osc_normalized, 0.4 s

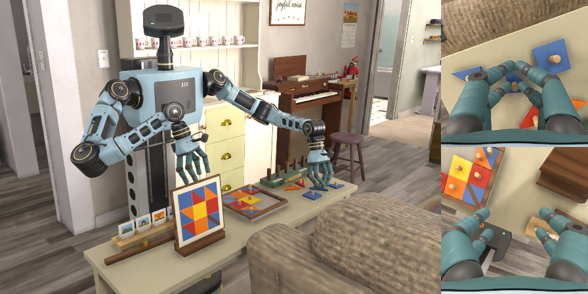R 407 -135 934, 33 14 -93, 38 -93 0, 69, tips 19 -43 131, 19 43 131, -19 43 131, -19 -43 131. L 584 356 813, 34 -12 -93, -34 -94 0, 0, tips 19 7 131, 19 -6 131, -19 -11 131, -19 13 132. Base. Camera 1298 -841 1407, -70 64 -31, 68 74 0

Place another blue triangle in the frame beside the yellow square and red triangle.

[0.000, 0.000, 0.000, 0.000, 0.000, 0.000, -0.24, 0.000, 0.000, 0.000, 0.000, 0.000, 0.000, 0.000, 0.000, 0.000, 0.000, 0.000, 0.000, -0.021, -0.044, 0.128, -0.001, 0.002, 0.020, 1.00, 0.000, 0.000, 0.000, 0.000, -0.003, 0.005, 0.000, -0.004, 0.006, 0.000, 0.004, 0.002, 0.000, 0.000, 0.000]
